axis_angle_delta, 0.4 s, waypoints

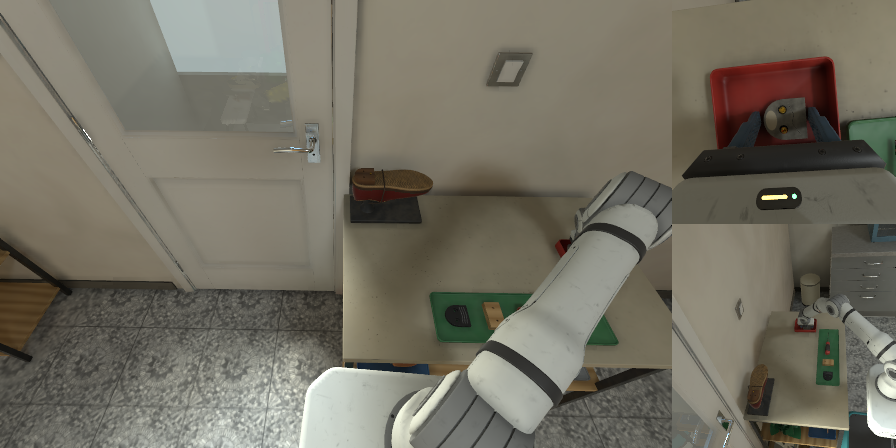R 559 -538 19, 2 -42 -91, -100 -4 0, 68. Base. Head 5 50. Camera 0 157 820, 64 5 -77, 8 -100 0

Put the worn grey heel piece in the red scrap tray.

position: -0.5 1.0 3.1; rotation: 0.33 0.39 0.86 2.3; gripper: 7.2
base: 0.0 0.0 0.0
head: 0.0 -0.2
